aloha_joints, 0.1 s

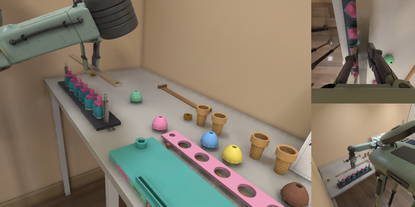R joints 46 107 -72 127 -65 94 -7, 553 130 147, -1 0 -100, 100 2 -1, 25. Torso joints 619. Base. Camera 265 -695 370, 55 73 -41, 81 -58 6
[0.810, 1.876, -1.249, 2.212, -1.128, 1.633, -0.121, 0.21, 0.619, 0.000, 0.000, 0.000]

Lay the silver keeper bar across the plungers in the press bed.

[0.828, 1.877, -1.235, 2.277, -1.115, 1.615, -0.068, 0.00, 0.619, 0.000, 0.000, 0.000]
